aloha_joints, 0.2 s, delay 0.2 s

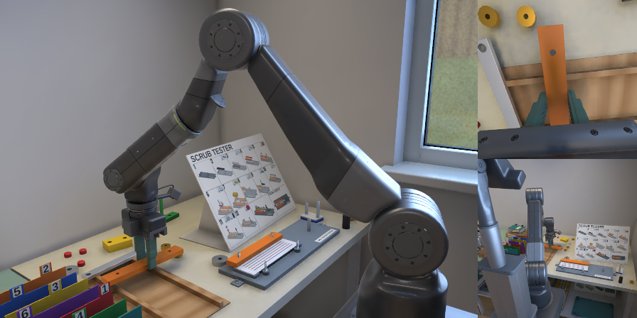R joints -18 50 78 0 52 -67, 604 109 48, 0 0 -100, -100 9 0, 30. Torso joints 442. Base. Camera -115 690 508, 59 -77 -24, -80 -61 -1
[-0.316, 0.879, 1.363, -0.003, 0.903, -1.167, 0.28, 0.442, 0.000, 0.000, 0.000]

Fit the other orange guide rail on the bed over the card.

[-0.244, 0.717, 1.535, 0.003, 0.891, -1.267, 0.20, 0.442, 0.000, 0.000, 0.000]
